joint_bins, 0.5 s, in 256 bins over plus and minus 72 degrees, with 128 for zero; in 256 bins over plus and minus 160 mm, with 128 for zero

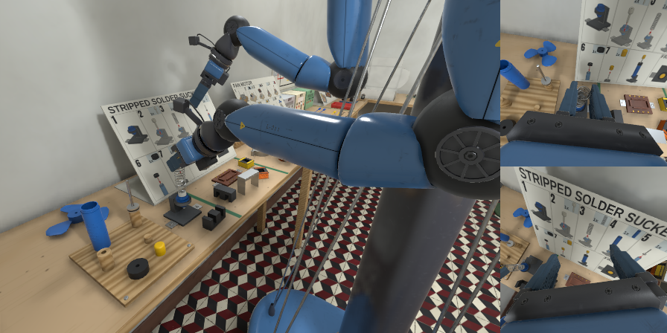R joints 25 -16 131 12 -82 150, 423 -327 269, 58 -4 -82, 8 -99 11, 94. L joints -45 -13 100 -14 -36 -163, 418 -76 161, 66 -45 -60, -57 -82 0, 25. Torso joints 845. Base. Camera 234 444 413, 2 -90 -44, -100 -3 2

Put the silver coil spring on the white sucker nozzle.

128 128 128 128 128 128 255 128 129 124 126 131 130 57 128 128 128 128
